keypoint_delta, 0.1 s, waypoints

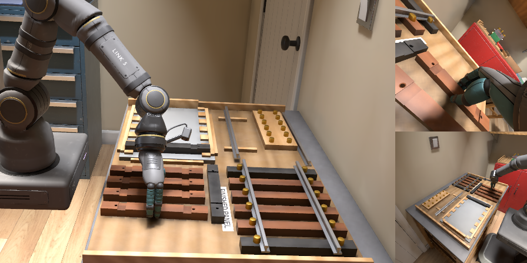R -56 540 801, 0 100 0, 6 0 -100, 21, tips 14 25 106, 18 58 107, 3 58 108. Base. Camera 578, 2 41 91, 100 -6 0

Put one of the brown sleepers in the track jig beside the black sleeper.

R501481503501501487500501516t500516496i500493499m500493498 B500500500
